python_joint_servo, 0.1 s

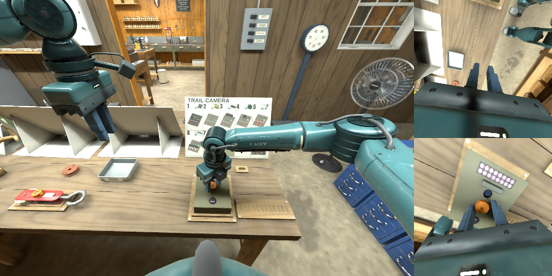R joints 88 18 -103 94 -93 76 -139, 436 -22 939, 1 1 -100, 60 -80 0, 37. L joints 132 52 -107 109 118 -98 -36, 393 234 1204, 1 3 -100, -100 1 -1, 18. Torso joints 455. Base. Head 0 37. Camera 116 0 1397, 80 0 -61, 0 -100 0
right.servo_j([1.539, 0.307, -1.795, 1.646, -1.622, 1.329, -2.432])
right.gripper.move(0.037)
left.servo_j([2.303, 0.908, -1.875, 1.909, 2.051, -1.712, -0.622])
left.gripper.move(0.018)
torso.move(0.455)
base.move(0.000, 0.000, 0.000)
head.move(0.001, 0.650)

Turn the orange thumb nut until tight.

right.servo_j([1.539, 0.305, -1.795, 1.643, -1.620, 1.332, -2.442])
head.move(0.004, 0.649)
